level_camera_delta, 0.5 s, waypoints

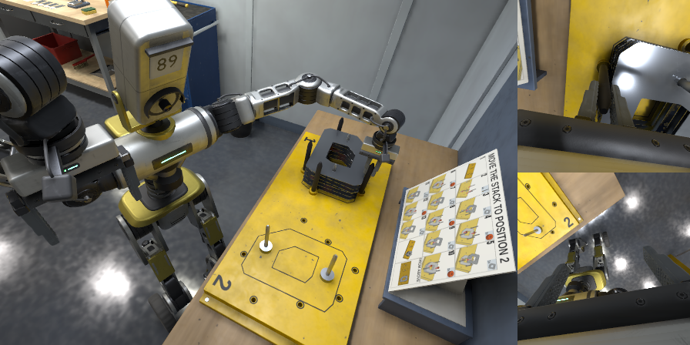R -224 348 261, 0 100 0, -74 0 -68, 110. L 419 695 725, 0 100 0, -89 0 45, 18. Base. Camera 814, 3 70 71, 100 -4 0

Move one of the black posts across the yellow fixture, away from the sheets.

R500500500 L505484498502500504483 B500500500
